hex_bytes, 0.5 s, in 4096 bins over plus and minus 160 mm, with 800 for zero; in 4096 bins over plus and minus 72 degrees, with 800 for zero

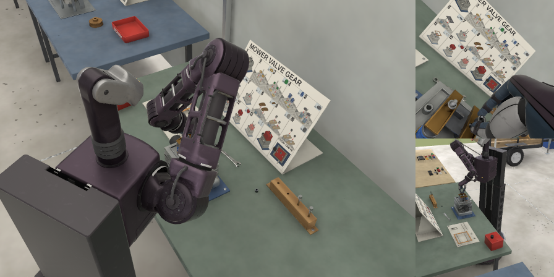R -34 878 881, 5 100 4, 86 -7 51, 2, tips 13 28 105, 13 49 105, 6 37 57, -8 35 51, -18 34 46. Base. Camera 1080, 1 70 71, 100 -1 0

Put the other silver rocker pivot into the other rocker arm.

7FF7F988F8087F57FFFFF800800800800800800800800800800800800800800800800800800
